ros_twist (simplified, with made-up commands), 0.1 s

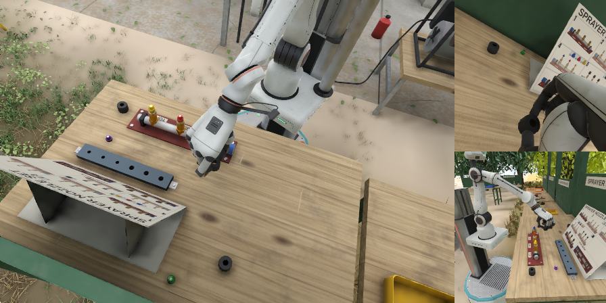R 613 90 59, 0 0 -100, 100 5 0, 16, tips 24 40 154, 25 90 156, 9 64 90, -15 60 80, -31 59 72. Camera 946 340 767, -47 -29 -83, -64 76 9

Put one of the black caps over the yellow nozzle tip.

twist: {linear: {x: -0.006, y: -0.067, z: 0.085}, angular: {x: -0.05, y: -0.01, z: 0.56}}
gripper: {position: 0.000}
thumb: {thumb_x: 0.000, thumb_y: 0.000, thumb_z: 0.000}
index: {index_x: 0.000, index_y: 0.000, index_z: 0.000}
middle: {middle_x: 0.000, middle_y: 0.000, middle_z: 0.000}
ring: {ring_x: 0.000, ring_y: 0.000, ring_z: 0.000}
little: {little_x: 0.000, little_y: 0.000, little_z: 0.000}
